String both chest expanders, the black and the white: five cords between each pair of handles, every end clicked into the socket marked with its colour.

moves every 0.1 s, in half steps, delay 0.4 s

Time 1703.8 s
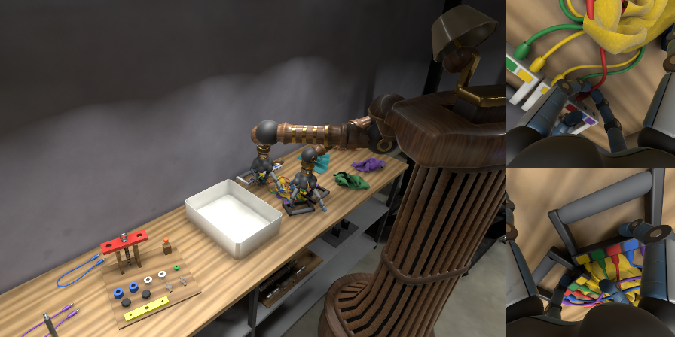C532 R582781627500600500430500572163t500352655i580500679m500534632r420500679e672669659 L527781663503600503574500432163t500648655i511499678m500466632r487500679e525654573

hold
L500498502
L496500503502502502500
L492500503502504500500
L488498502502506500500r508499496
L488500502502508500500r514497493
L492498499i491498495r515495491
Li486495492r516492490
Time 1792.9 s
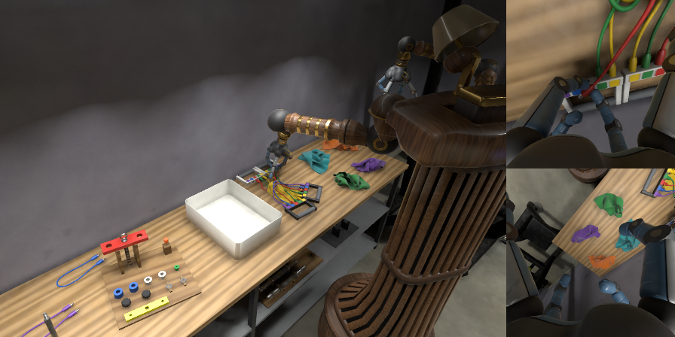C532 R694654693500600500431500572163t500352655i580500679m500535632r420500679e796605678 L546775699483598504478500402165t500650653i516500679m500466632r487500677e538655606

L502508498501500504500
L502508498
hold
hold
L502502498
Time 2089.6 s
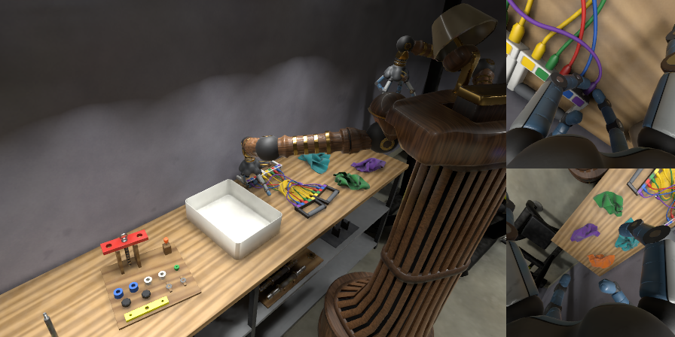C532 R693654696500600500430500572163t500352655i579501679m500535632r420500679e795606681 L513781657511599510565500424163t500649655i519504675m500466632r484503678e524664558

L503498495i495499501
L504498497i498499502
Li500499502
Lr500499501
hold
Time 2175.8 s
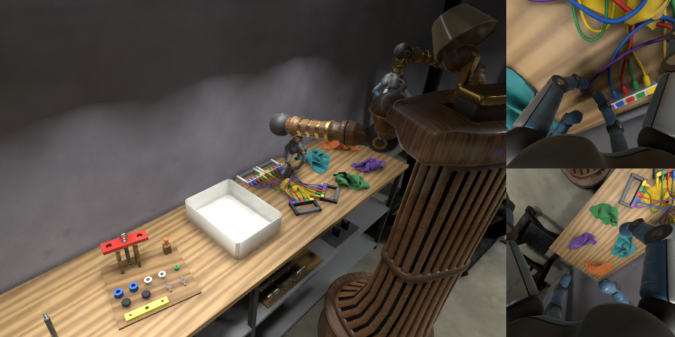C532 R686660680500600500430500572163t500352655i580500679m500535632r420500679e788612686 L575771696497600495449494414163t500648655i520500679m500466632r481500679e540661609

R499498496
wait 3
L501496508502496500500
L503494520504490497500
L503494536506482497500
L503492546506476497500
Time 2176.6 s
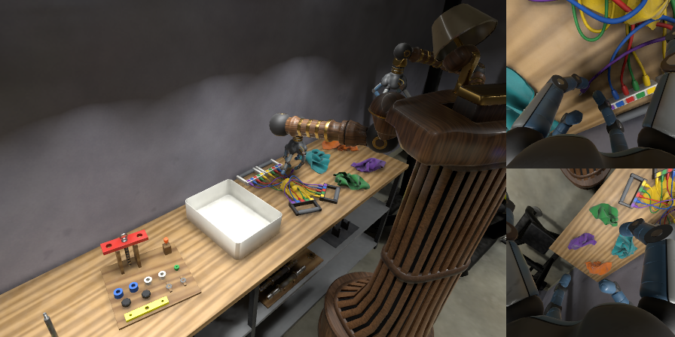C532 R686660680500600500431500572163t500352655i580500679m500535632r420500679e788612686 L575771696497600495449494414163t500648655i520500679m500466632r481500679e540661609

L504494540506480497500e520508527
L504494526504488497500
L501496510502494500500
hold
hold
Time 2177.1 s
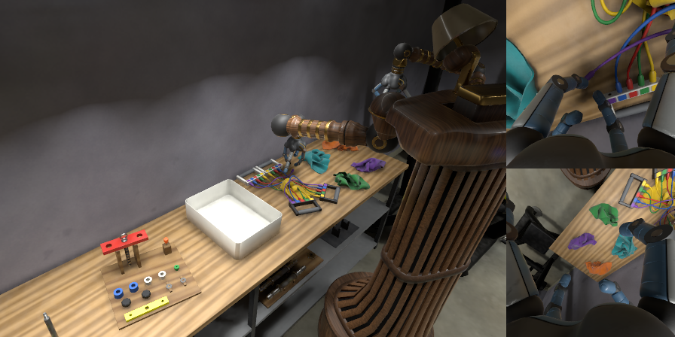C532 R686660680500600500431500572163t500352655i580500679m500535632r420500679e788612686 L575770705500600498462498408163t500648655i520500679m500466632r481500679e542663612

hold
hold
hold
hold
L501506492500506500500
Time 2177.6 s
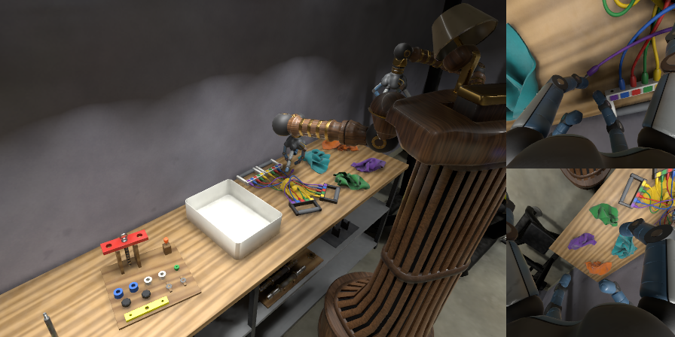C532 R686660680500600500431500572163t500352655i580500679m500535632r420500679e788612686 L575770707500600499466500406163t500648655i520500679m500466632r481500679e544663614

L502518484498512502500
L502530475498518502500
L504536473496520503500
L503536479496516503500
L502534488498510500500e509514507
L503524493500504500500e509512509
L502512498
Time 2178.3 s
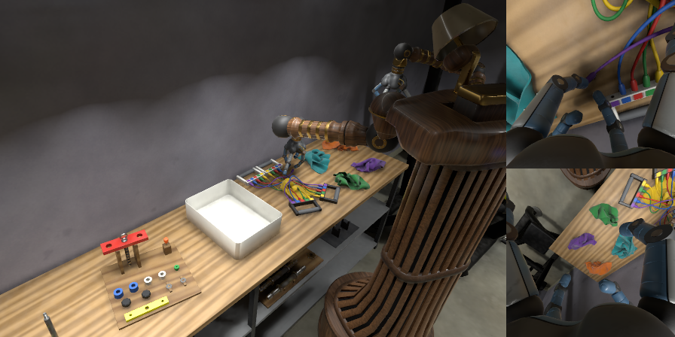C532 R686660680500600500431500572163t500352655i580500679m500535632r420500679e788612686 L575775703499600498456498410163t500648655i520500679m500466632r481500679e543665613

hold
R502500498 Lr499500500
Li501499501r498500501
hold
Li502499502r497500501
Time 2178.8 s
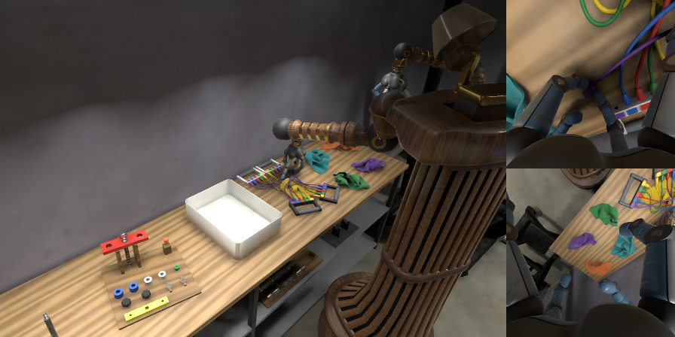C532 R686660680500600500431500572163t500352655i580500679m500535632r420500679e788612686 L576782701498600497450496413163t500648655i519500679m500466632r481500679e545668613

hold
Li503499502r497500501
Li504499501
Li505499501r500500501
Lr501500500
Lr502500500
L501498496
L503494495500498500500i501500501r502499500
L502496498i499501501r501500500
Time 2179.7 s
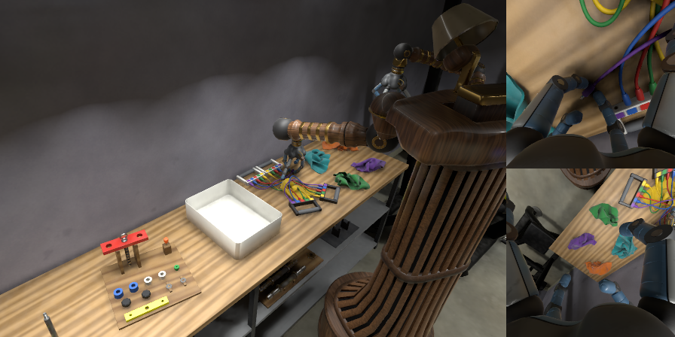C532 R686660680500600500431500572163t500352655i580500679m500535632r420500679e788612686 L576782701498600497450496413163t500648655i520500679m500466632r479500679e545668613

L502500498i497501500
Li497501499r499500500
Li497501498
Li497501497
Li499500499
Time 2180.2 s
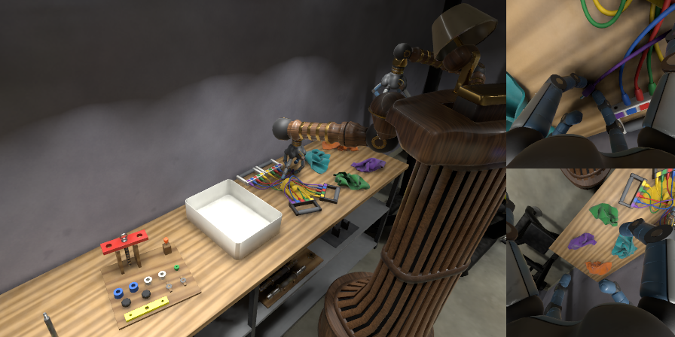C532 R686660680500600500431500572163t500352655i580500679m500535632r420500679e788612686 L576781701498600497451496413163t500648655i523499680m500466632r481500679e544668613

hold
Li502499501r498501500
Lr499500500
Li501500501
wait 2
Li487500495r513500495
hold
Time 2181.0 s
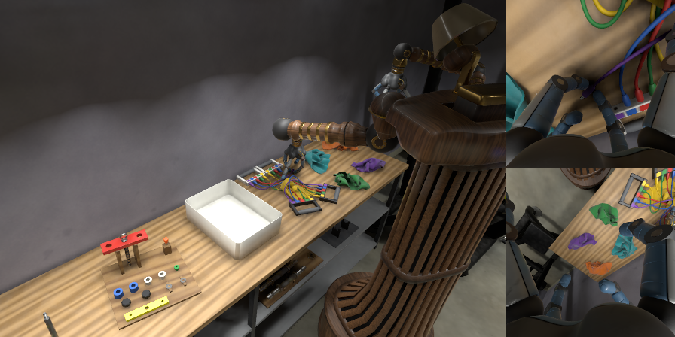C532 R686660680500600500431500572163t500352655i580500679m500535632r420500679e788612686 L576782701498600497451496413163t500648655i520500679m500466632r480500679e544668613

Li487500494r513500495
Li486500493r514500493
Li486500492r514500492
hold
hold
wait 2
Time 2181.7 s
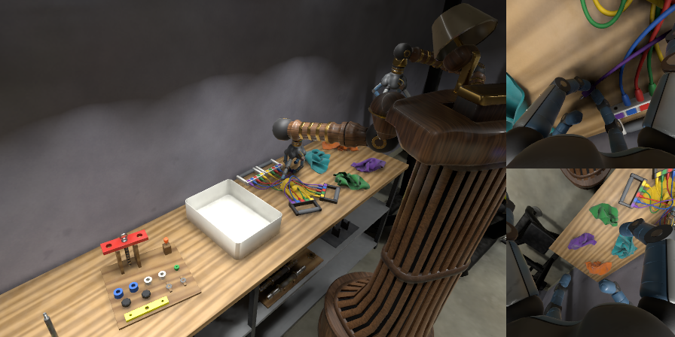C532 R686660680500600500431500572163t500352655i580500679m500535632r420500679e788612686 L576782701498600497451496413163t500648655i513500677m500466632r486500678e544668613

L502492498
L502482498
L500478498i488500493r512500493
L500480498i493500496r507500496
Li492500495r508500495
L502494500
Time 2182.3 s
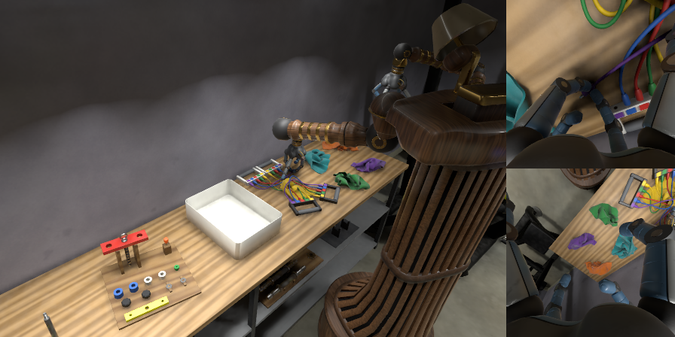C532 R686660680500600500431500572163t500352655i580500679m500535632r420500679e788612686 L576780701498600497451496413163t500648655i510500675m500466632r490500676e544668613

hold
hold
hold
hold
hold
Li512500505r488500505
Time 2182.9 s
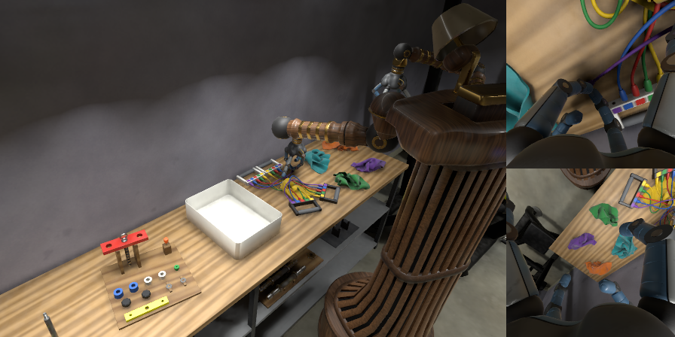C532 R686660680500600500431500572163t500352655i580500679m500535632r420500679e788612686 L576777701498600497451496413163t500648655i507500674m500466632r492500674e543666612

hold
Lr489500504
Li506500502
hold
Li501500500
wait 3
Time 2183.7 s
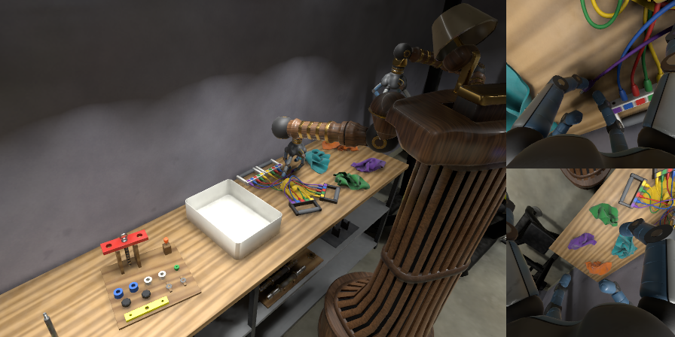C532 R686660680500600500431500572163t500352655i580500679m500535632r420500679e788612686 L576777701498600497451496413163t500648655i519500679m500466632r480500679e543666612

L502488498
L502476500
L502466512502498500500
L503464522504498497500e506484515
L502472526504500497500
L502484524504500497500
hold
L502498502
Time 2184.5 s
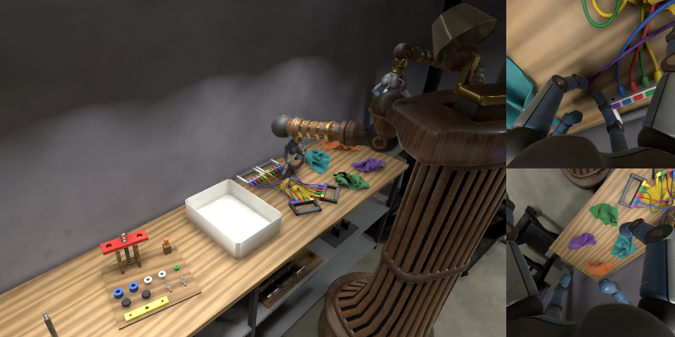C532 R686660680500600500431500572163t500352655i580500679m500535632r420500679e788612686 L576773702498600498452497412163t500648655i520500679m500466632r480500679e543664612

hold
hold
hold
hold
hold
L503508492
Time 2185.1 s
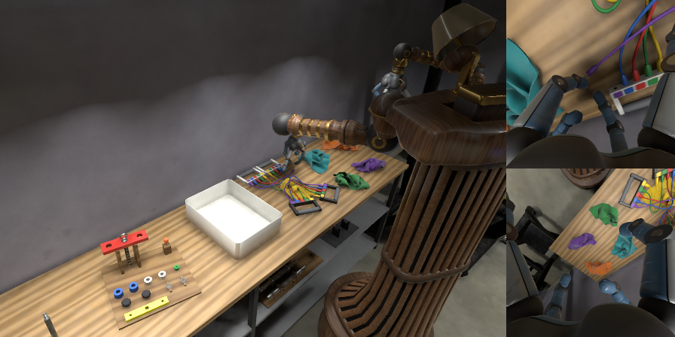C532 R686660680500600500431500572163t500352655i580500679m500535632r420500679e788612686 L576769707500600500452500412163t500648655i519500679m500466632r480500679e544663614

L502520484498500502500
L500530476496500503500
L502536473496500503500
L503538479496500503500
L502534488e512516510
L501524494
L500512498
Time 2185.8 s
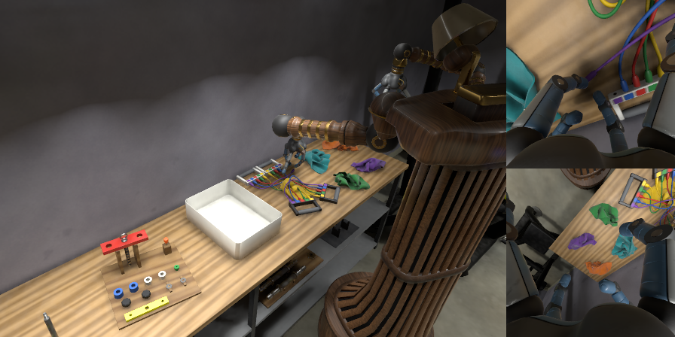C532 R686660680500600500431500572163t500352655i580500679m500535632r420500679e788612686 L576774704499600498452498412163t500648655i519500679m500466632r480500679e544665613

hold
hold
Li502499501r499500501
L502502498
Li503499502
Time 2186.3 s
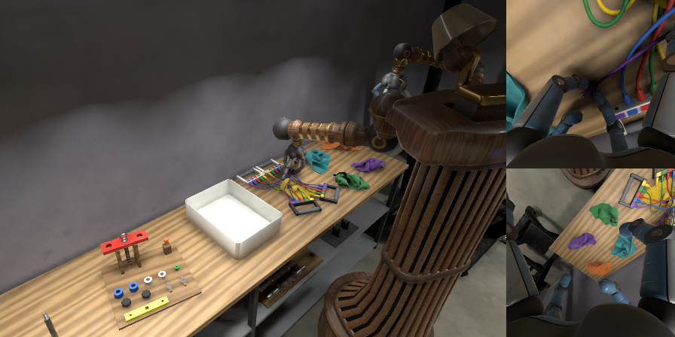C532 R686660680500600500431500572163t500352655i580500679m500535632r420500679e788612686 L576782701498600497452496412163t500648655i519500679m500466632r481500679e545668613

Lr498500502
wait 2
L502500498500504500500
L501496496500506500500
L499496496500512500500i500500499r499500499
L500496498500516500500i499501499
L502498498500510500500
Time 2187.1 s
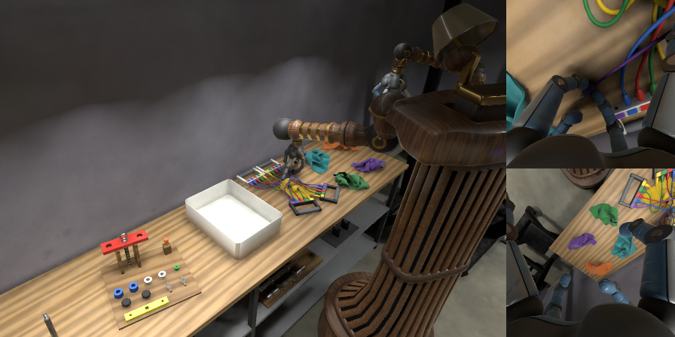C532 R686660680500600500430500572163t500352655i580500679m500535632r420500679e788612686 L576782701498600497452496413163t500648655i519500679m500466632r481500679e545668613

L502500498500504500500
L502502498
hold
hold
Li501499501
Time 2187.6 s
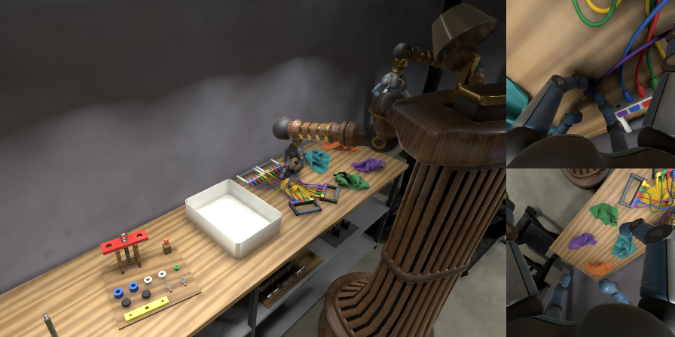C532 R686660680500600500431500572163t500352655i580500679m500535632r420500679e788612686 L576781701498600497444496417163t500648655i520500679m500466632r480500678e544668613

hold
Li502499502
hold
Li503498502
Li504498501
hold
Li505498501
Li504499501
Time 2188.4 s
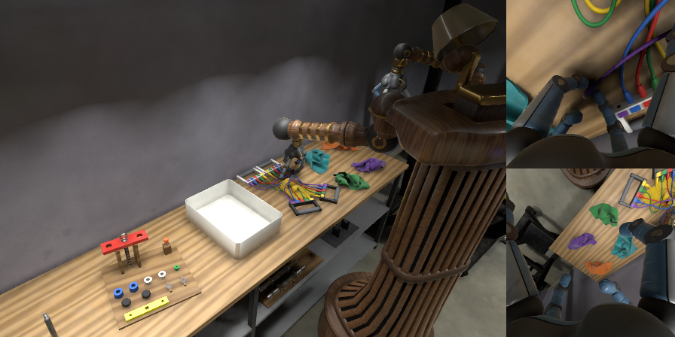C532 R686660680500600500431500572163t500352655i580500679m500535632r420500679e788612686 L576782701498600497443496418163t500648655i519500679m500466632r480500678e544668613

Li504500500r508500499
Li492501499r512500496
Li488501496r513500495
Lr514500493
Lr514500492
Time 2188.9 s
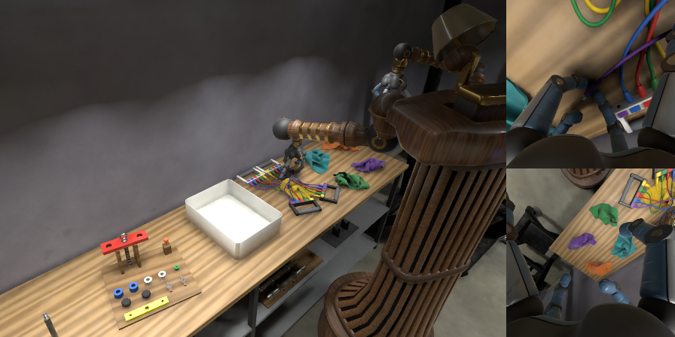C532 R686660680500600500431500572163t500352655i580500679m500535632r420500679e788612686 L576782701498600497443496418163t500648655i521499679m500466632r480500678e544668613

Lr514500491
hold
Li491500495r512500492
Lr511500493
hold
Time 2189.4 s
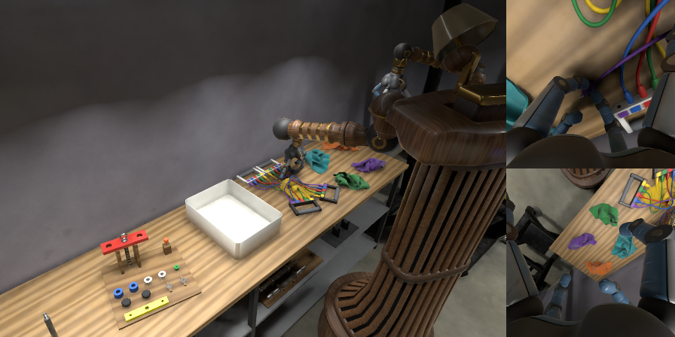C532 R686660680500600500431500572163t500352655i580500679m500535632r420500679e788612686 L576782701498600497443496418163t500648655i517500679m500466632r490500676e545668613

hold
L502490498
L502484498
L500480498
L502480498
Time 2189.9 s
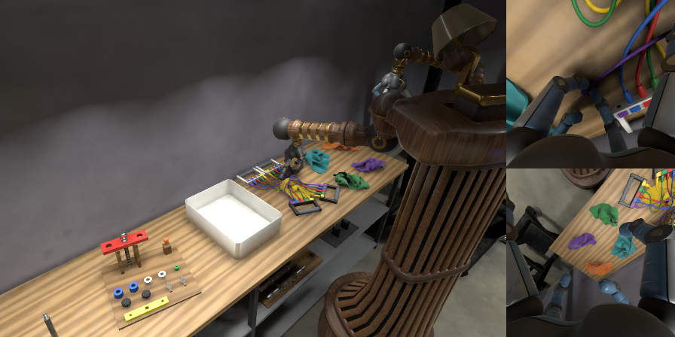C532 R686660680500600500431500572163t500352655i580500679m500535632r420500679e788612686 L576782701498600497443496418163t500648655i518500679m500466632r491500675e544668613

hold
hold
L500498500
hold
hold
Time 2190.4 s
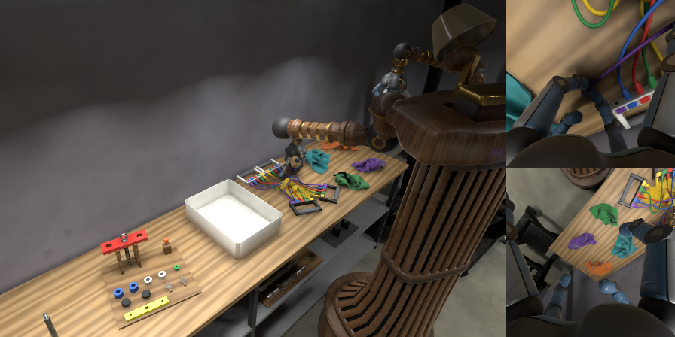C532 R686660680500600500431500572163t500352655i580500679m500535632r420500679e788612686 L576778701498600497443496418163t500648655i518500679m500466632r491500675e544666612

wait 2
L502504498
L502510498
L502514498
L502512498e510508513
L502506498e508502511
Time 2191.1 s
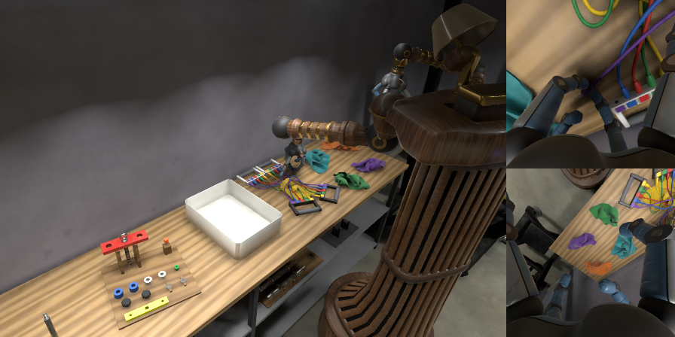C532 R686660680500600500431500572163t500352655i580500679m500535632r420500679e788612686 L576778701498600497443496418163t500648655i518500679m500466632r491500675e544666613

hold
hold
Li499500500r492500501
Li499500500
Lr492500501
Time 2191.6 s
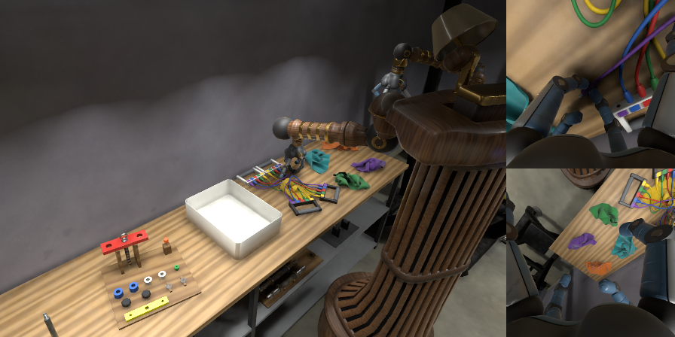C532 R686660680500600500431500572163t500352655i580500679m500535632r420500679e788612686 L576781701498600497443496418163t500648655i518500679m500466632r491500675e544668613

Li501500500r492500500
Lr493500501
Lr496500501
Lr500500502
Li501500500r502500502
hold
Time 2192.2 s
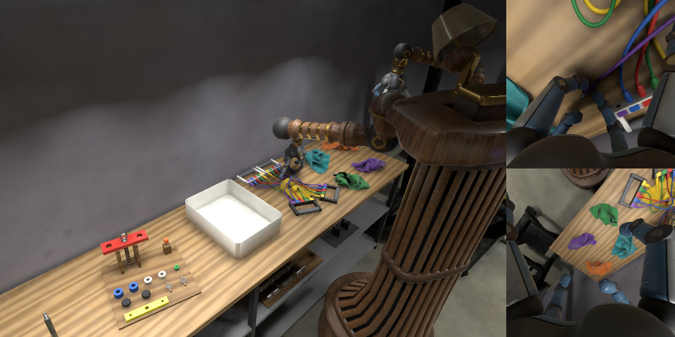C532 R686660680500600500431500572163t500352655i580500679m500535632r420500679e788612686 L576781701498600497443496418163t500648655i518500679m500466632r482500676e544667613

Lr501500501
hold
hold
L502490498
L502480500
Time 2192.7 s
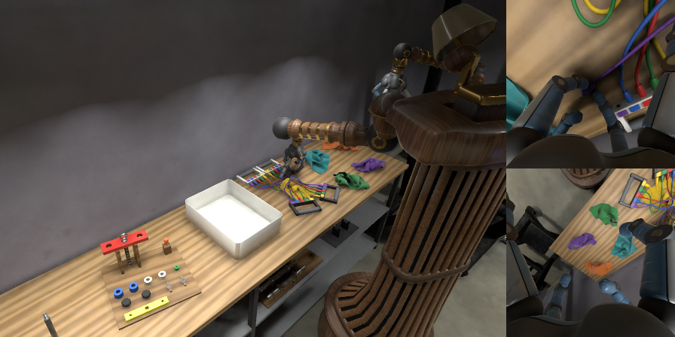C532 R686660680500600500431500572163t500352655i580500679m500535632r420500679e788612686 L576781701498600497443496418163t500648655i519500679m500466632r480500678e544668613

L500468502500496500500
L501462506502490500500
L498460516504482499500
L495464523504474497500
L497474519504476497500e506492511
L500484512502484498500
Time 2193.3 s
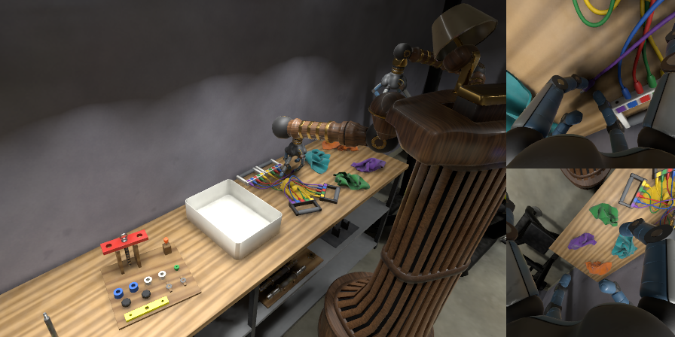C532 R686660680500600500431500572163t500352655i580500679m500535632r420500679e788612686 L576777701498600497444496417163t500648655i519500679m500466632r480500679e544666613

L501492506502492500500
hold
L502498498
hold
hold
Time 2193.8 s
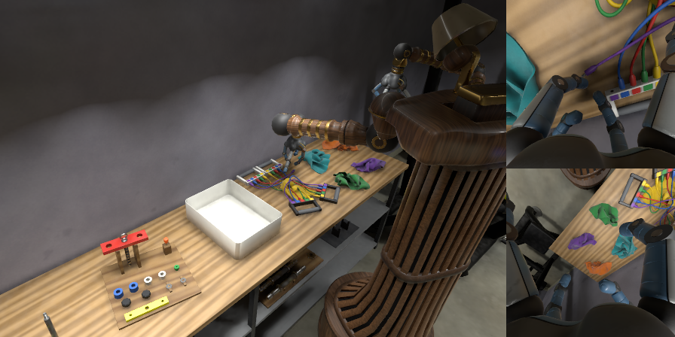C532 R686660680500600500431500572163t500352655i580500679m500535632r420500679e788612686 L575770706500600500461500408163t500648655i519500679m500466632r480500679e543662613

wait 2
L502508490498506500500
L505520481498510500500
L506530475498516500500
L506534471496518503500
L505536477496514503500
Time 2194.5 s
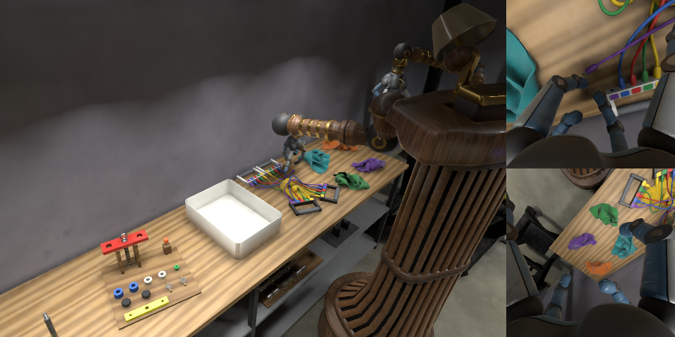C532 R686660680500600500431500572163t500352655i580500679m500535632r420500679e788612686 L575770706500600500461500408163t500648655i519500679m500466632r480500679e543662613

L504536485498510500500e509518505
L503526492
L501512496
L502504498
hold
